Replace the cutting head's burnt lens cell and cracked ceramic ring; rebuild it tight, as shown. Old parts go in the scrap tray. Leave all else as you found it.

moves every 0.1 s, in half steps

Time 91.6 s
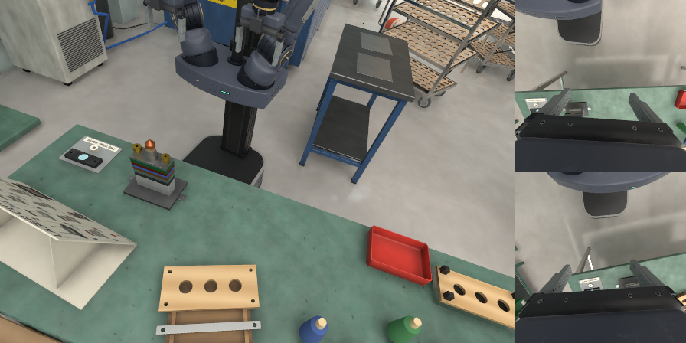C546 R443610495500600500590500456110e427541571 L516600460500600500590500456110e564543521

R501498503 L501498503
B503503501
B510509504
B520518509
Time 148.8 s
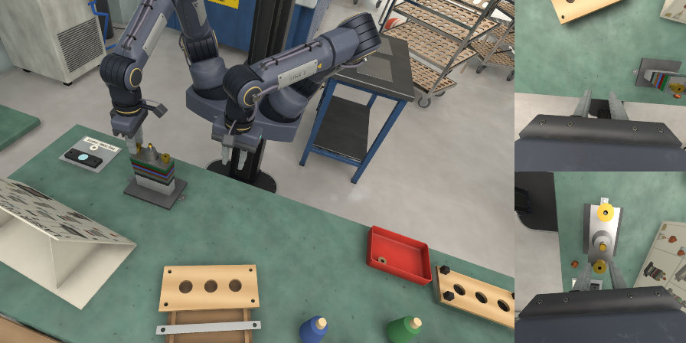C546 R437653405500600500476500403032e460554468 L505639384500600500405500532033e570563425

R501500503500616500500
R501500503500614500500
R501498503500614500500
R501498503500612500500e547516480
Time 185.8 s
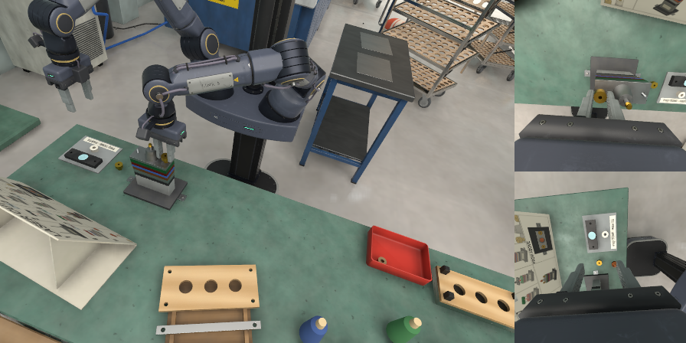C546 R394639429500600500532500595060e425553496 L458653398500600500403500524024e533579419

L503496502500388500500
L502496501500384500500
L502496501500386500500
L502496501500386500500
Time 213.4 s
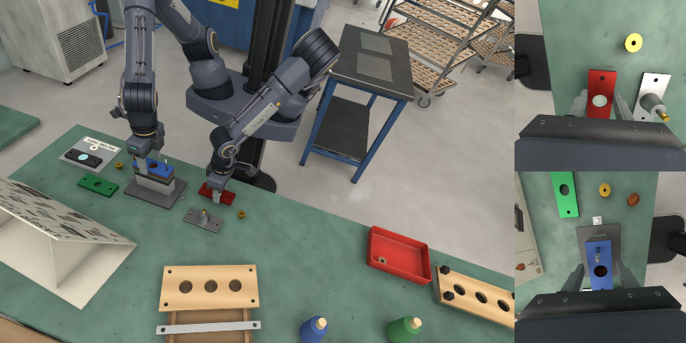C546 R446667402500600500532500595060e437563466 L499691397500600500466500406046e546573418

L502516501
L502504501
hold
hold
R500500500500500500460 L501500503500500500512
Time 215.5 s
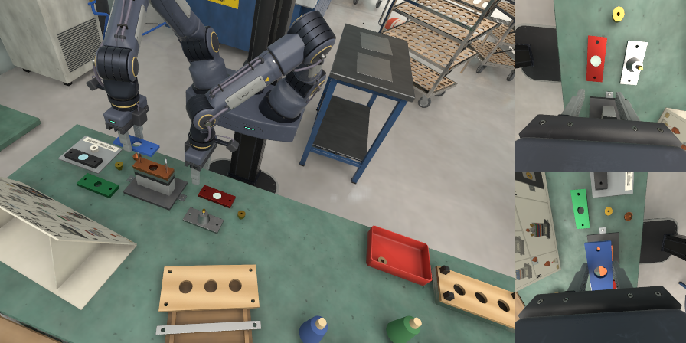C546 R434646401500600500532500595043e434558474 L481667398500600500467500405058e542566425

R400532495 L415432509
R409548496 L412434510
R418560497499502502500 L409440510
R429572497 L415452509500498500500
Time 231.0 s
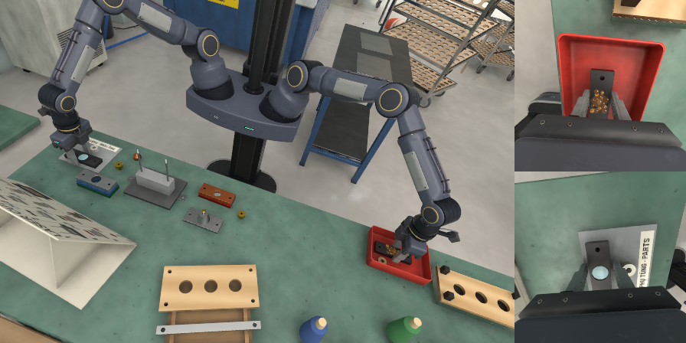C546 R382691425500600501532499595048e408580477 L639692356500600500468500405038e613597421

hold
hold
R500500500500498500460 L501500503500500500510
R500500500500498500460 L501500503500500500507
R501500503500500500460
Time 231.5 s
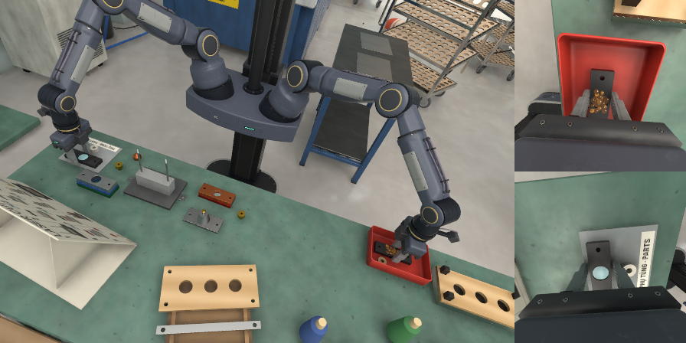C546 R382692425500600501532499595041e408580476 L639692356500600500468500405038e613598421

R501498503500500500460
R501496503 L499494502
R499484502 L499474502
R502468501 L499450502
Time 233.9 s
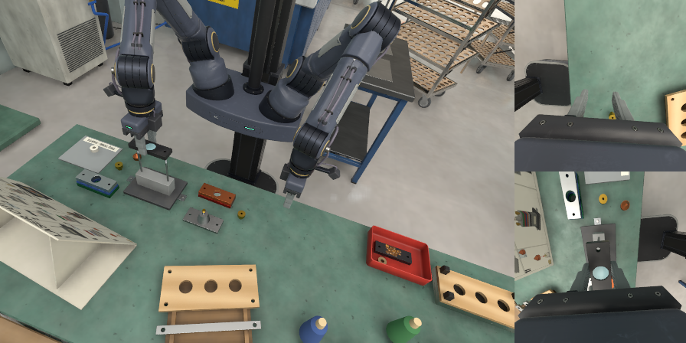C546 R446650402500600501532499595038e437558473 L547668383500600500467500406045e580558432

L392498535
L395500534
L396502532
L396502532
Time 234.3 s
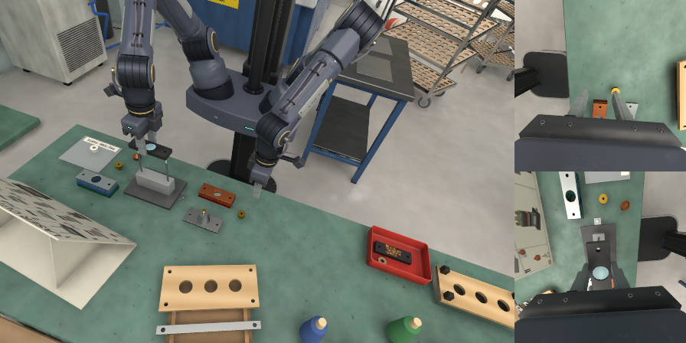C546 R446650402500600501532499595038e437558473 L524668389501600500467500406045e568558430

L396506532
L399510532
L411518530
L430526523
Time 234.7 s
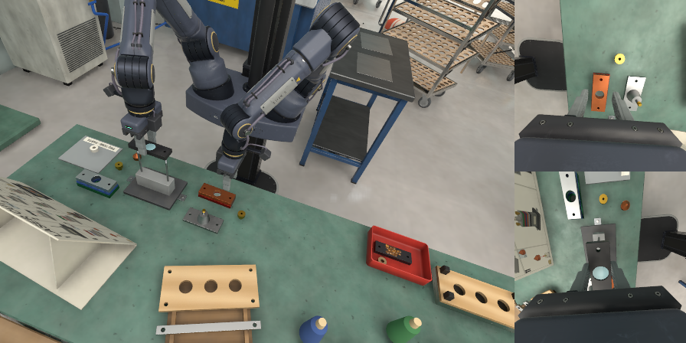C546 R445650402500600501532499595038e437558473 L503671396501600500467500406045e554561427

L461532514
L486530503499502502500
L502518501
hold
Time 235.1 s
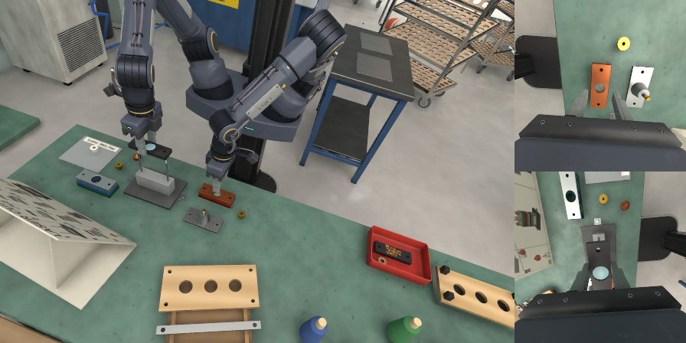C546 R445650402500600501532499595038e437558473 L498677397500600500466500406045e549565425

hold
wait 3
L503500502
L504500500
hold
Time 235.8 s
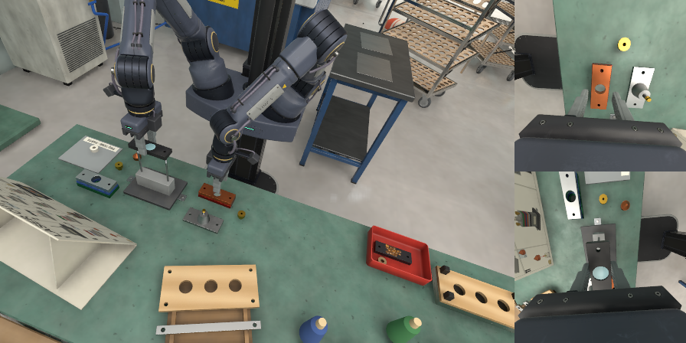C546 R445650402500600501532499595038e437558473 L499677397500600500466500406045e549565425

hold
hold
R502508501 L502512501500498500509
R502516501 L503528499
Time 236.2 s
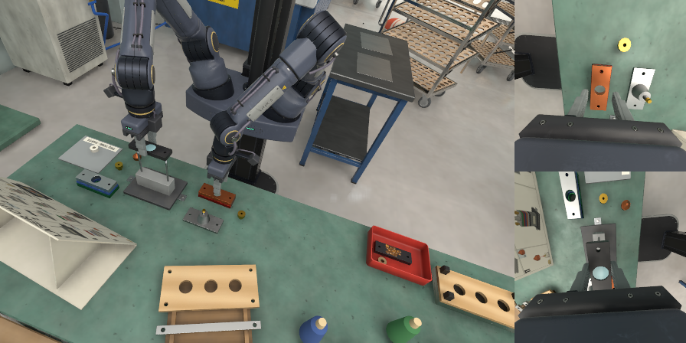C546 R446651402500600501532499595038e437558472 L499679397500600500466500406045e549565424

R502518501 L503546499
R502516501 L502554501
R501520503 L501544503
R501524503 L501530503
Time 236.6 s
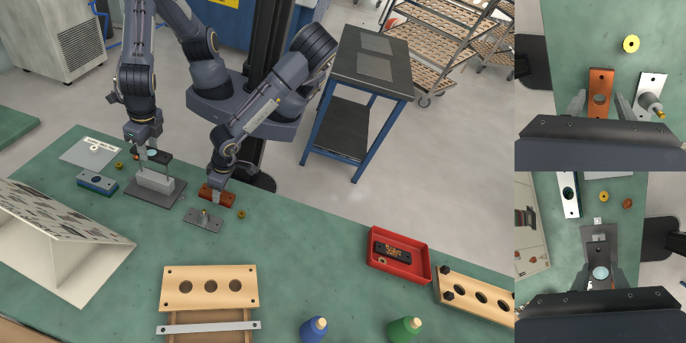C546 R446657402500600501532499595038e437560470 L499689397500600500466500406054e545571420

R501520503 L501514503
R501512503
R501504503
hold
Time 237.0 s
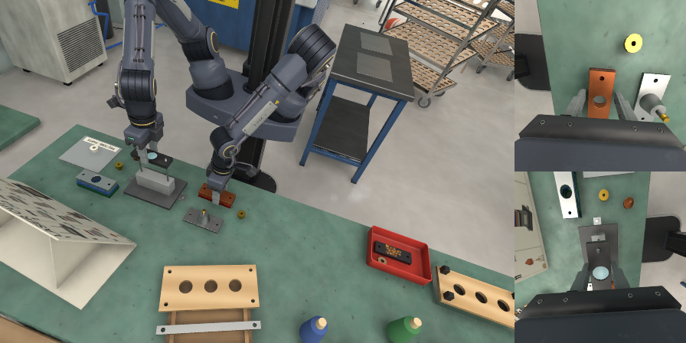C546 R446659402500600501532499595038e437560469 L499690397500600500467500406054e544572420

L502498501
hold
L502498501500500500460
L502498501500500500460
L501498503500500500460
L501498503500500500460
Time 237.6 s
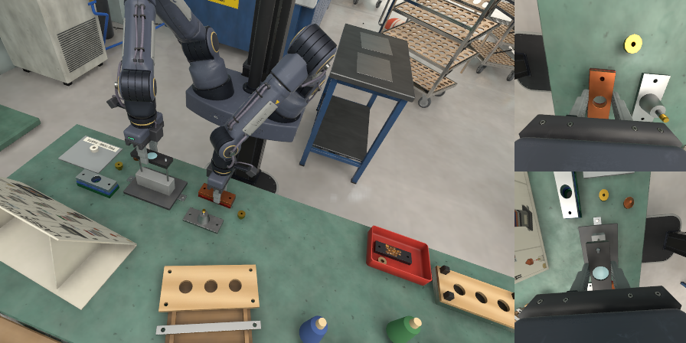C546 R446658402500600501532499595038e437560469 L499690397500600500467500406042e544571420

R502504501 L501496503500500500490
R501534503 L499486502500500500490
R501566503 L502468501500500500490
R501584503 L505436499
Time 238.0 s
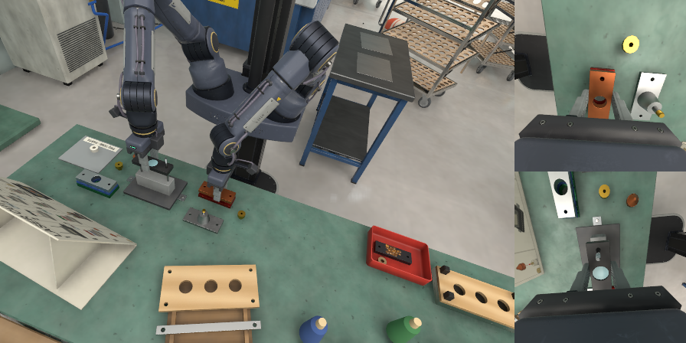C546 R446668402500600501532499595038e436563466 L499686397500600500467500406042e545570421

R502578501 L512408500
R501552503 L516392500
R501522503497500501500 L519390500500498500500
R501504503 L519390500
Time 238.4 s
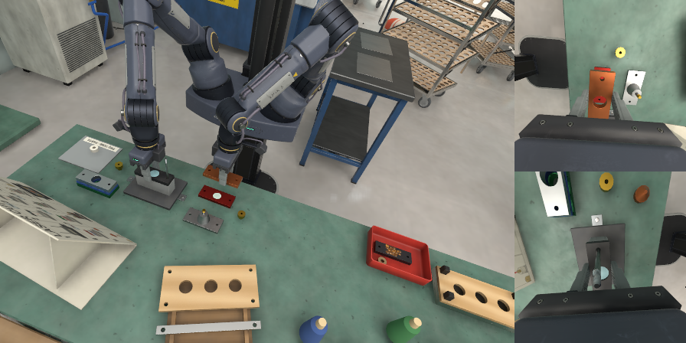C546 R446678402500600500532500595038e436568461 L503664397500600500467500405042e555560429

L520388498
L520388498500498500500
L520398498
L513422501
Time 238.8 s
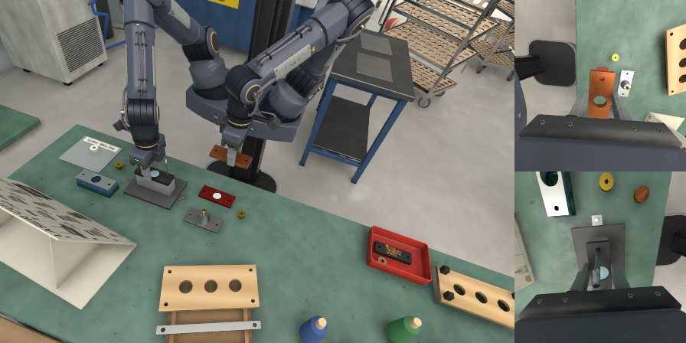C546 R446678402500600500532500595038e436568461 L507643396500600500468500405042e564552438

L509450501
L504476500
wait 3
R501502503500500500514
hold
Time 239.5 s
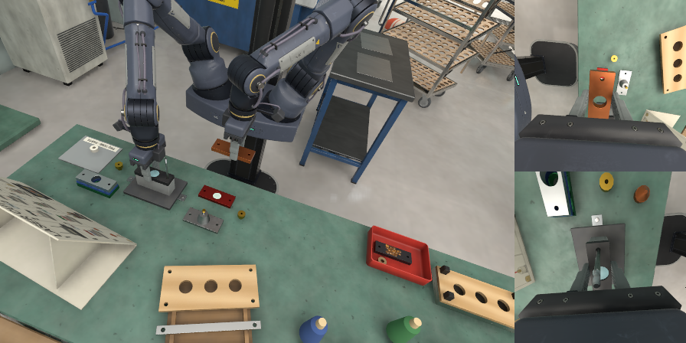C546 R446678402500600500532500595038e436568461 L507639396501600500468500405042e565551440

hold
hold
hold
hold
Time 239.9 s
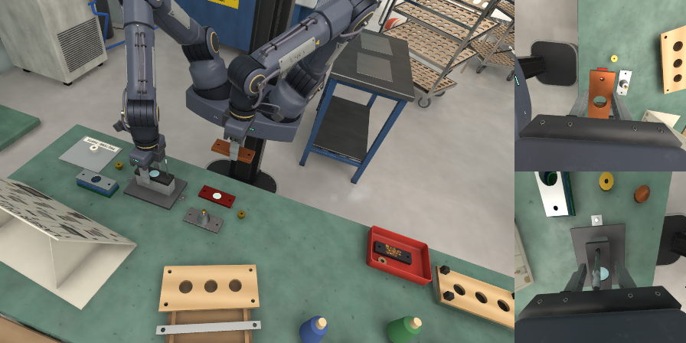C546 R446678402500600500532500595052e436568461 L507639396501600500468500405042e565551440

R502486501
R502464501
R502434501e509470524
R501408503
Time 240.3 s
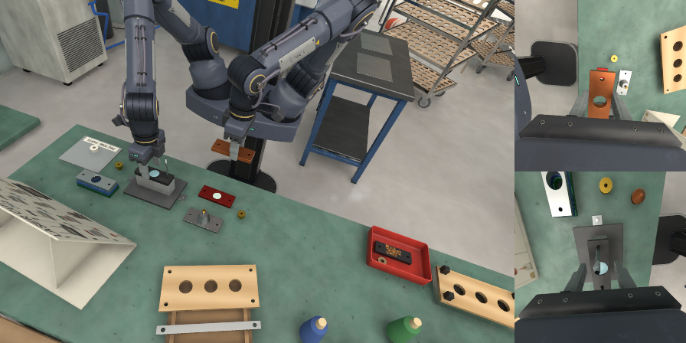C546 R446671402500600500532500595052e436565464 L507639396501600500468500405042e565551440

R501396503
R501402503
R488420500
R468450499
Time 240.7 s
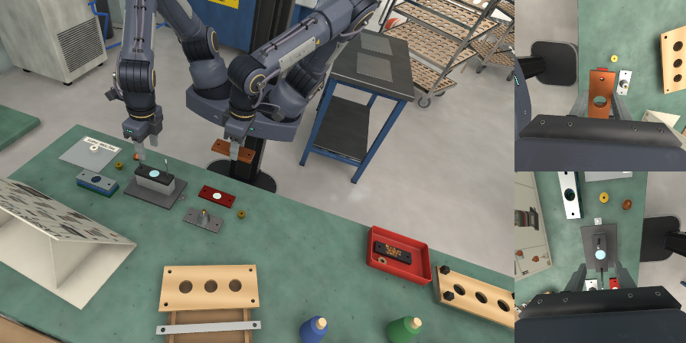C546 R445651402500600500532500595052e437557472 L508639396501600500468500405042e565551440

R440480499
R413506496
R398526494
R400538495500502500500
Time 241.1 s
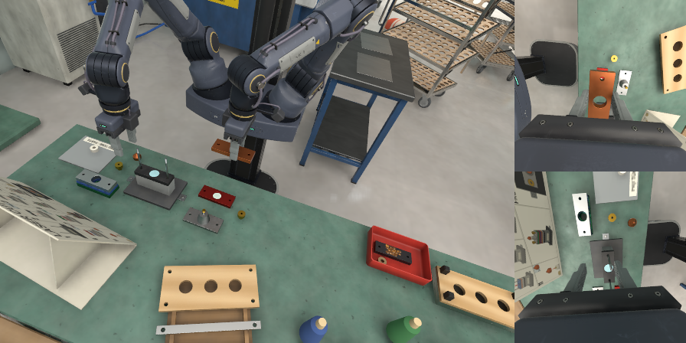C546 R428651401500600500532500595052e432560473 L507639396500600500468500405042e565551440

R402546496
R406550497
R413560496
R429570497499502502500
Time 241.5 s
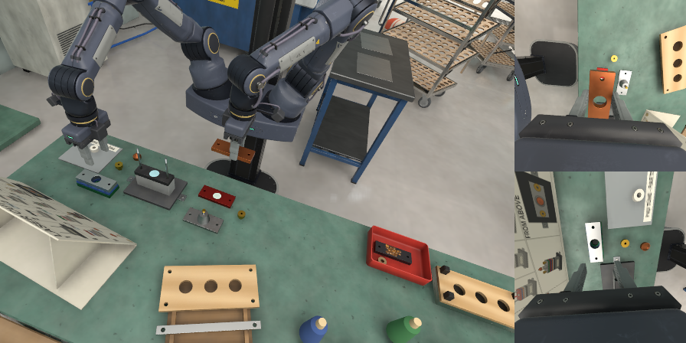C546 R408662400501600500532499595052e423569469 L507639396501600500468500405042e565551440

R456564499
R481550500
R497530501
R502512501
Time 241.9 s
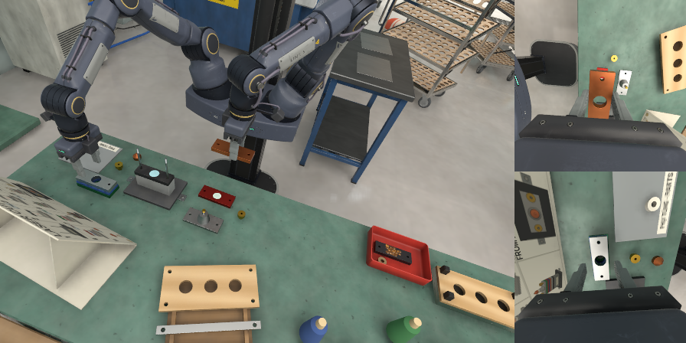C546 R402674399500600500533500594052e420576465 L507639396501600500468500405042e565551440

hold
hold
hold
R502514501
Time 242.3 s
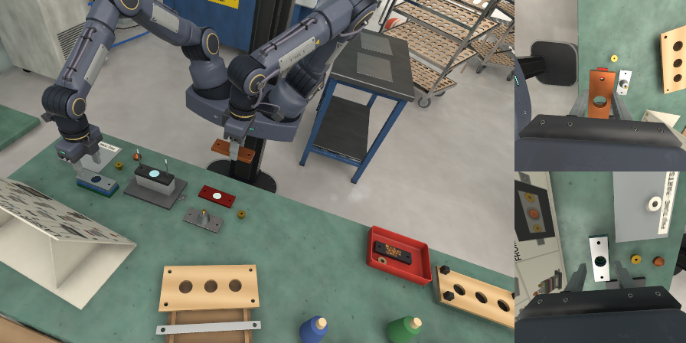C546 R402674399500600500533500594052e420576465 L507639396501600500468500405042e565551440

R502532501
R501548503
R501554503
R502544501
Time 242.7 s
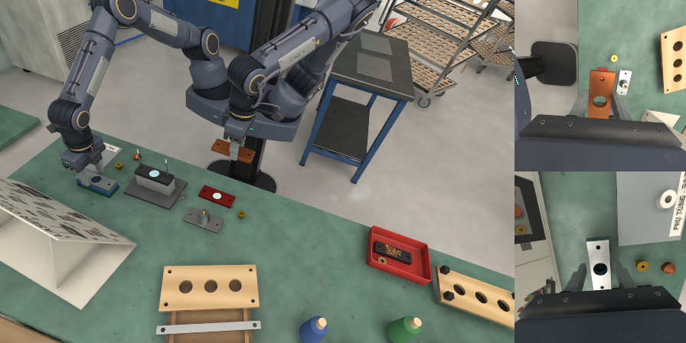C546 R402686399500600500533500594052e419582462 L507639396501600500468500405042e565551440

R502526501
R501510503
R501502503
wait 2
R502498501500500500460
R502498501500500500460
R502498501500500500460
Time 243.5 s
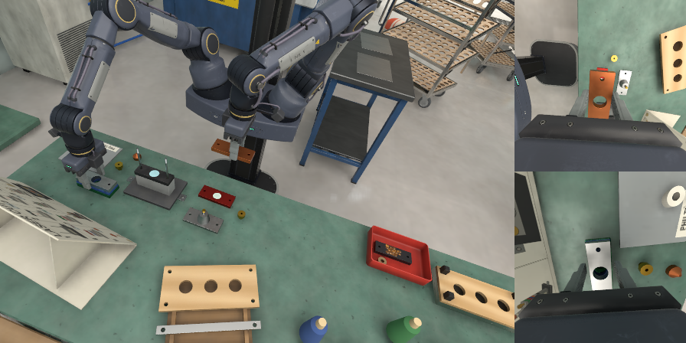C546 R402687399500600500533500594052e418583461 L507639396501600500468500405042e565551440

hold
hold
R501498503500500500460
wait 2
R502492501
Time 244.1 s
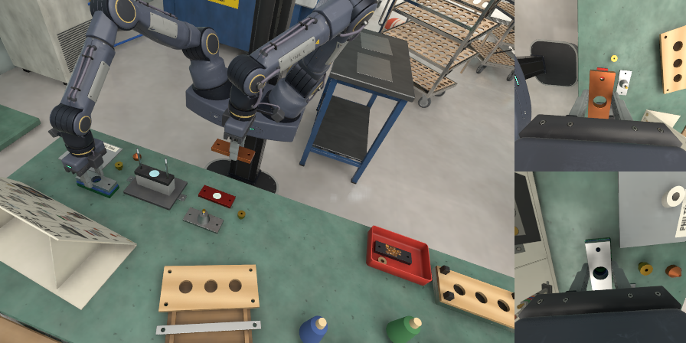C546 R402687399500600500533500594040e418583461 L507639396501600500468500405042e565551440

R502478501
R504450500
R511416502
R524396503
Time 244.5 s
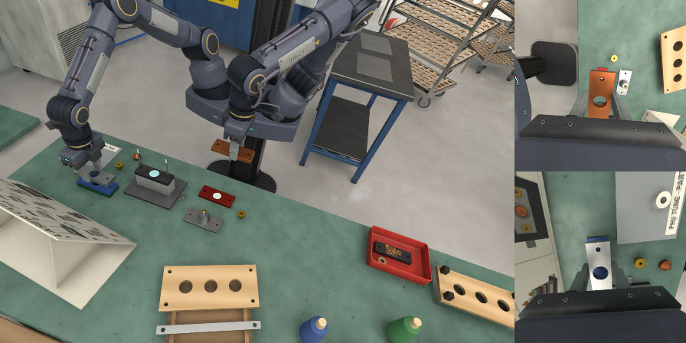C546 R403678399500600500533500594040e420578464 L507639396501600500468500405042e565551440

R537394504500498500500
R553402505
R564410506
R577418507
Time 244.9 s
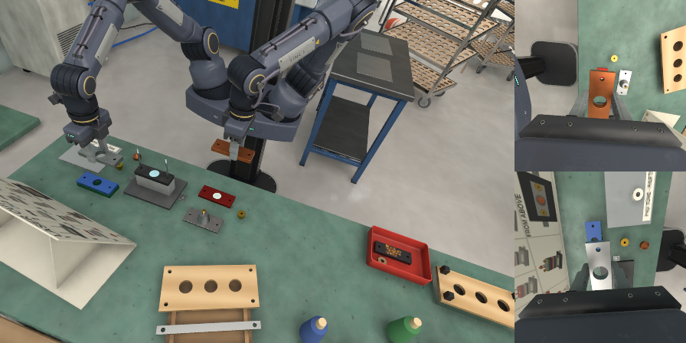C546 R413657400500600500532500595040e426566471 L507639396501600500468500405042e565551440

R586430508
R594442508
R601456508500498500500
R598476508
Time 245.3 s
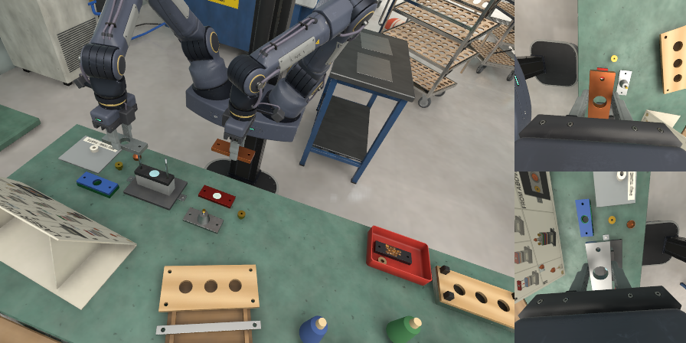C546 R432645401500600500532500595040e434558475 L507639396501600500468500405042e565551440

R587500506
R560520506
R530530504
R508524502
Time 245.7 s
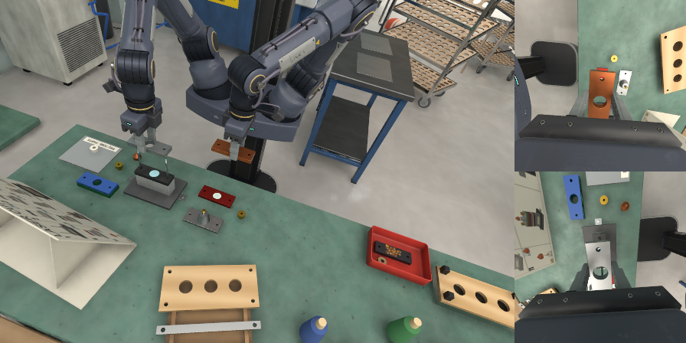C546 R446648402500600500532500595040e438557473 L508639396501600500468500405042e565551440

R501512503
hold
R501498503
hold
R501502503
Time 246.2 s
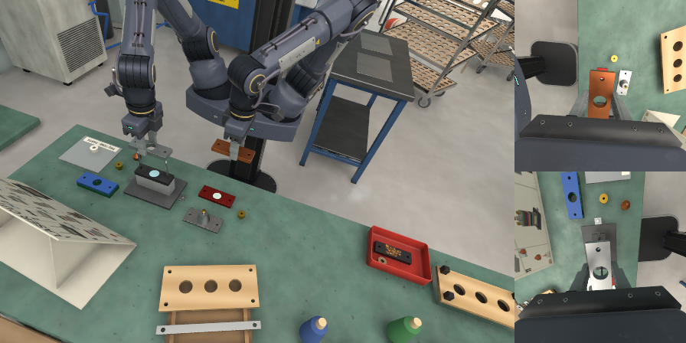C546 R446650402500600500532500595040e438557473 L507639396501600500468500405042e565551440

R500510504
R500516504
R499518502
R500518500
